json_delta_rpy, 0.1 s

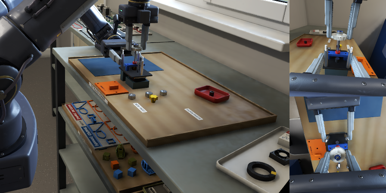R 510 80 135, 0 0 -100, 100 0 0, 39. L 510 116 80, 0 -99 -13, -100 0 0, 65. Camera 37 -844 405, 45 80 -39, 88 -46 8

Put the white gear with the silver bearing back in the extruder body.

{"right": {"position": {"x": -0.3, "y": 0.5, "z": -2.2}, "grip": 0.26}, "left": {"grip": 0.50}}
